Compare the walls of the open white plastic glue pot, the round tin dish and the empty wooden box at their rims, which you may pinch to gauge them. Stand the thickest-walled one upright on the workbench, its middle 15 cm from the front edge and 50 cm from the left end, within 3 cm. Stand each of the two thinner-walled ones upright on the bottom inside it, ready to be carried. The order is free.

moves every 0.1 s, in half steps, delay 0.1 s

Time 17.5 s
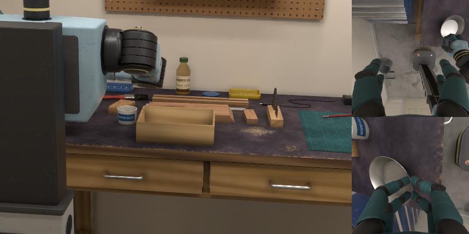C517 R411634699509591540481540411000t518493629i519506630m481506630r481494630e480587660 L354569692500600500600500492111t519566631i519434631m481434631r481566631e303542643

R534490501502504501500
R569482506502508501500
R604476510500518500500
R623472512500528500500
R631470514500536500500
R634470513500540500500
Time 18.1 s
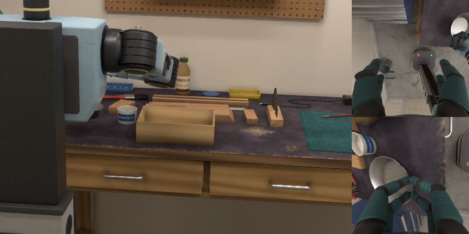C517 R427630702512591539471541413000t518493629i519506630m481506630r481494630e495586657 L355569692500600500600500492111t519566631i519434631m481434631r481566631e303542643

R634470513500542497500
R636470515500542497500
R636468515500542497500
R637468513500540500500m499462469r499537470
R637468513500540500500
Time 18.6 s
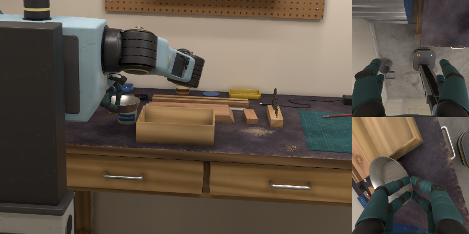C517 R454624705523591534448541425000t518493629i519506630m481506630r481494630e511582651 L354569692500600500600500492111t519566631i519434631m481434631r481566631e303542643

R635468512501540498500
R636470515500542497500
R634474513500542497500
R631486514500540497500
R624502513501538498500
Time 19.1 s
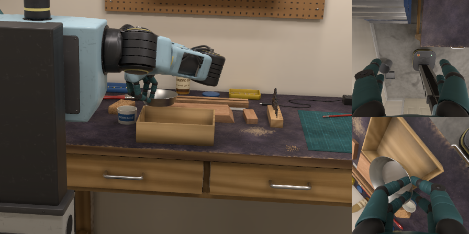C517 R482619708531591526429540442000t518493629i519506630m481506630r481494630e523578643 L355569691500600500600500492111t519566631i519434631m481434631r481566631e303542643

R607530510501534498500
R583556507500530500500
R555582505500522500500
R529596502501514498500
R513598500
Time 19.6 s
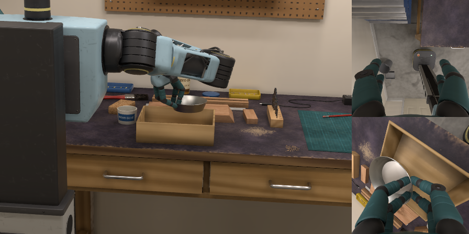C517 R501628711536592518418540459000t518493629i519506630m481506630r481494630e526581639 L355569691500600500600500492111t519566631i519434631m481434631r481566631e303542643

R502590497
R498572496
R498554496
R498534496
hold
